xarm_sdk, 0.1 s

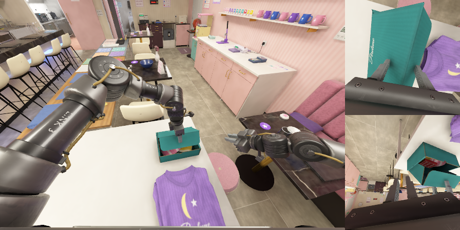R 488 -307 228, 63 40 -67, -67 72 -19, 18. L 524 -36 194, -2 -11 -99, -98 -20 4, 66. Base. Head 0 45. Camera 131 0 757, 71 0 -71, 0 -100 0
right.set_servo_cartesian([488.1, -306.8, 227.8, -163.9, 45.7, -125.6])
right.set_gripper_position(140)
left.set_servo_cartesian([524.1, -35.8, 194.0, 177.8, -5.8, -78.0])
left.set_gripper_position(510)
base.move(0.0, 0.0, 0.0)
head.move(0.1, 45.0)

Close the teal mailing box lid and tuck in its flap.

right.set_servo_cartesian([488.5, -306.9, 227.5, -163.9, 45.7, -125.7])
left.set_servo_cartesian([519.5, -37.4, 182.8, 186.0, -5.9, -78.9])
left.set_gripper_position(463)
